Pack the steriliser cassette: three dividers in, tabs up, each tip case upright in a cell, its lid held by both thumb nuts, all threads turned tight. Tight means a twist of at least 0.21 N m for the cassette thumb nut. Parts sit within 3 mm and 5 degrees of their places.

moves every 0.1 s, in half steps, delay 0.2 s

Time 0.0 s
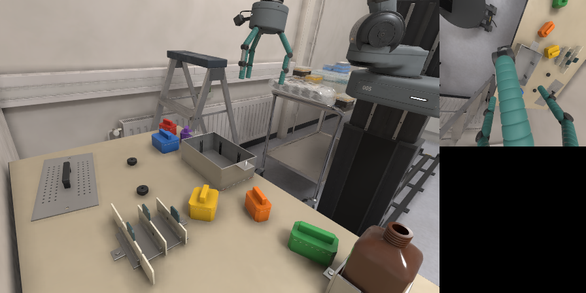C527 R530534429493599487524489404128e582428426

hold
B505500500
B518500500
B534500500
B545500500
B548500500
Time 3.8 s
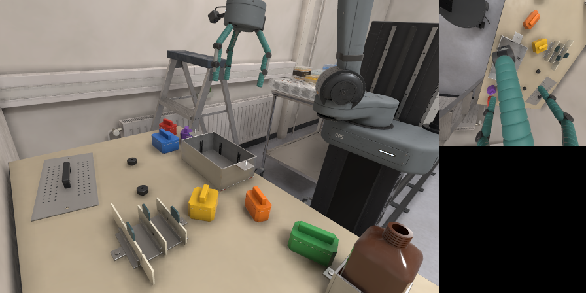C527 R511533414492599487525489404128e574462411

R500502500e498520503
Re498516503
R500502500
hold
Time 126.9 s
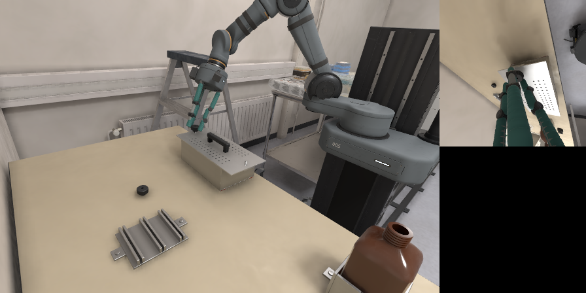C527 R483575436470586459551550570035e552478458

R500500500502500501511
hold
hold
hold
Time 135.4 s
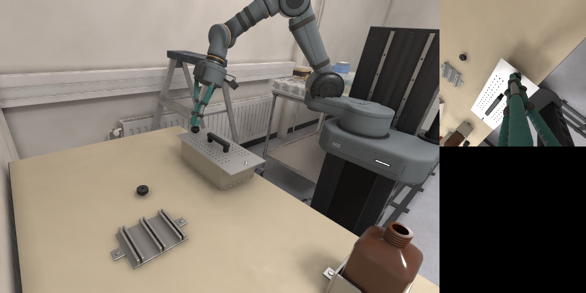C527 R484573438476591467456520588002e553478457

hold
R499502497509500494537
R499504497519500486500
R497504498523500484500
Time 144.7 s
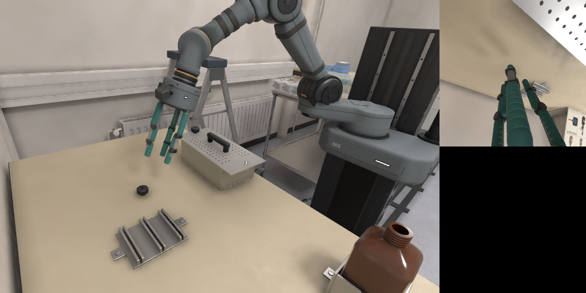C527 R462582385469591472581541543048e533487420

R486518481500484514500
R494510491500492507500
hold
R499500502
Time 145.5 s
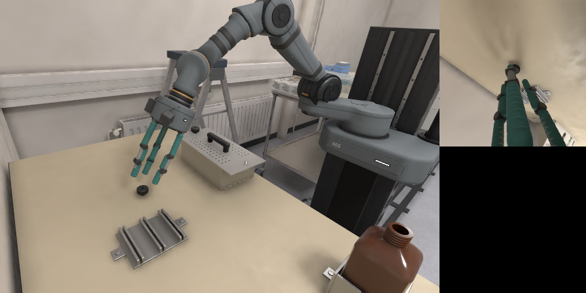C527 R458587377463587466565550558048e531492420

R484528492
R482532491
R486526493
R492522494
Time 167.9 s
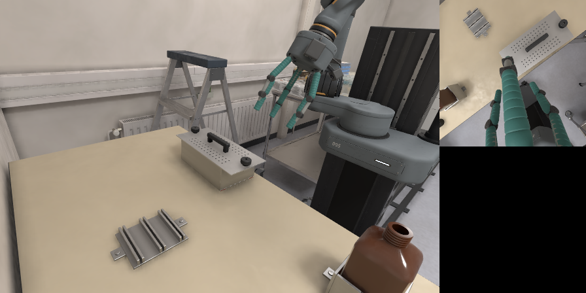C527 R538548394459590485433482573090e593467456

hold
hold
R500500500
hold
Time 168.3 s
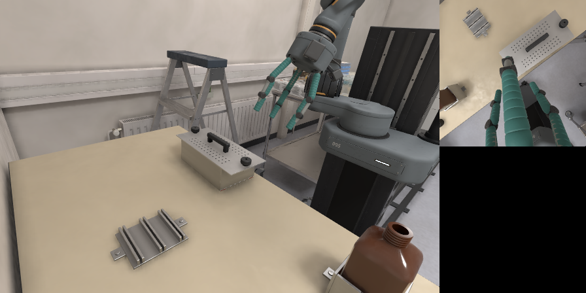C527 R538549394459590485433482573090e593467456

hold
hold
hold
hold
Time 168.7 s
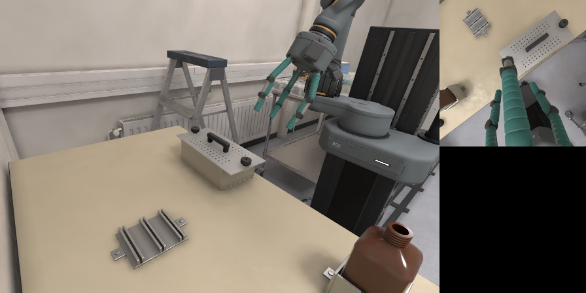C527 R538548394459590485434482573090e593467456

hold
hold
hold
hold
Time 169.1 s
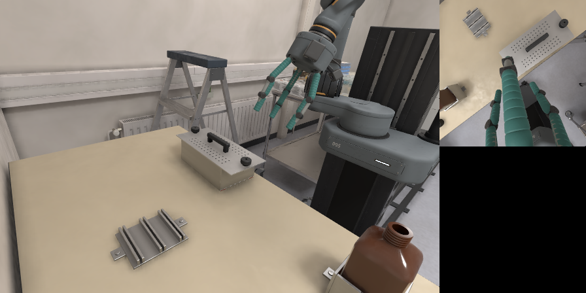C527 R538549394459590485433482573090e593467456

done
